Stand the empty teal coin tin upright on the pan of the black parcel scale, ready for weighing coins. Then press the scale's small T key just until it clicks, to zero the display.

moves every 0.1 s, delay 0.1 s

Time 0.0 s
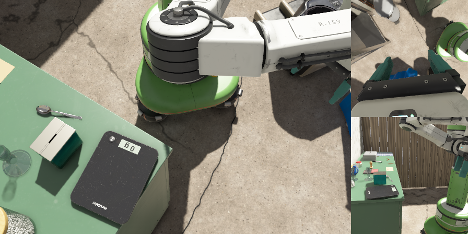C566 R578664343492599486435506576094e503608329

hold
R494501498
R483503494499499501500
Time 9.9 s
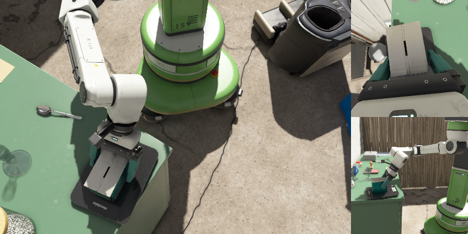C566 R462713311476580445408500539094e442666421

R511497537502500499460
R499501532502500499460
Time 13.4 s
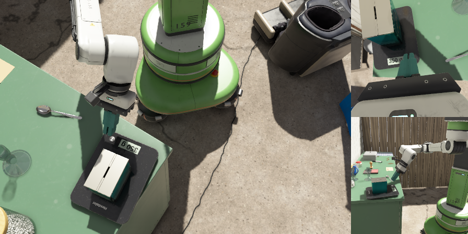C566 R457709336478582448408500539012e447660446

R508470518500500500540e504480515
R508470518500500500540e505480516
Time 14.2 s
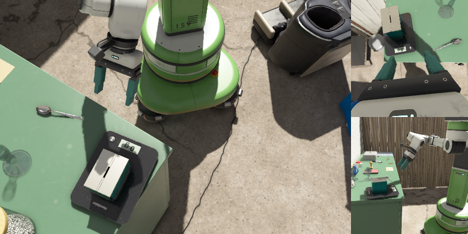C566 R463687349477582448408500539084e452644458

hold
R500498501
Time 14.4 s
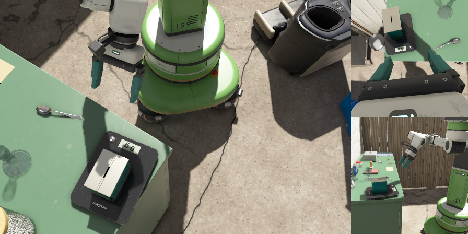C566 R464686350477582448408500539094e452644459

hold
hold
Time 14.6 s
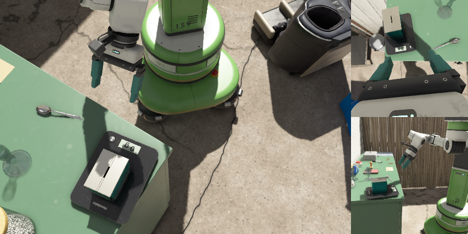C566 R463686350477582448408500539094e452644459

hold
hold
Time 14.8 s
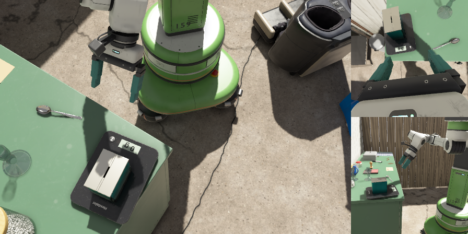C566 R463686350477582448408500539094e452644459

hold
hold
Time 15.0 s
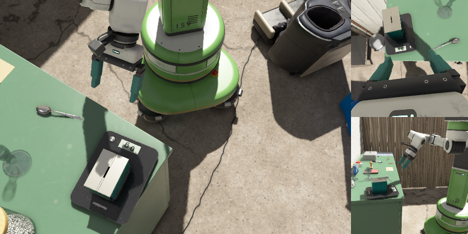C566 R463686350477582448408500539094e452644459

hold
hold
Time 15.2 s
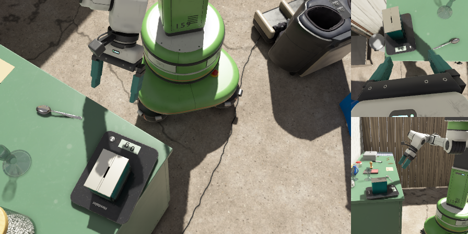C566 R463686350477582448408500539094e452644459

done
